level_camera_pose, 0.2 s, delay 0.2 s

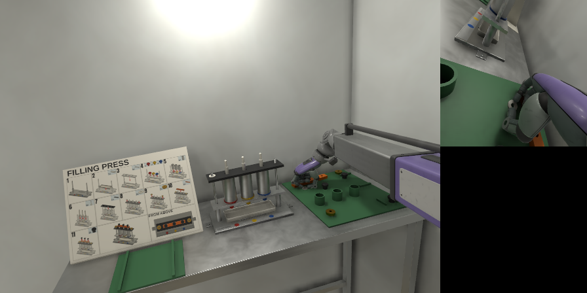R 280 503 895, 0 100 0, -96 0 26, 0, tips 18 32 104, 19 61 104, 7 34 82, -9 30 75, -17 31 66. Base. Camera 1366, -4 29 96, 99 14 0
R570626474500600500404500526000t500500500i500500500m500500500r500500500l500500500 B500500500

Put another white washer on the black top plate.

R570620474500600500404500527000t499504498i500495498m500498494r500498494l502500494
